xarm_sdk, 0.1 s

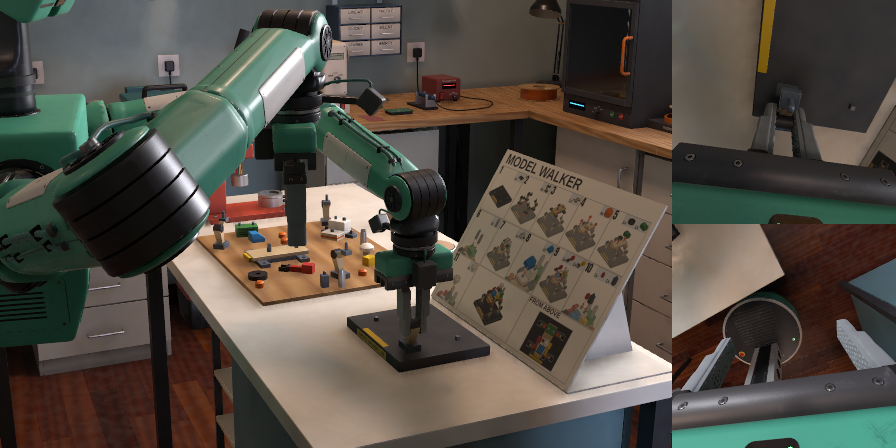R 397 -299 1111, 0 0 -100, -14 -99 0, 110. L 617 -64 860, 0 0 -100, 98 18 0, 17. Base. Camera 215 -1369 1425, 20 94 -28, 98 -21 -1
right.set_servo_cartesian([397.3, -299.1, 1110.5, -179.8, 0.0, -8.1])
right.set_gripper_position(850)
left.set_servo_cartesian([617.0, -63.6, 859.9, 179.8, -0.2, 100.3])
left.set_gripper_position(130)
base.move(0.0, 0.0, 0.0)

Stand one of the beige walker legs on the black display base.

right.set_servo_cartesian([397.6, -299.0, 1110.4, -179.8, 0.0, -8.1])
left.set_servo_cartesian([617.3, -63.3, 859.8, 179.8, -0.3, 100.3])
left.set_gripper_position(0)
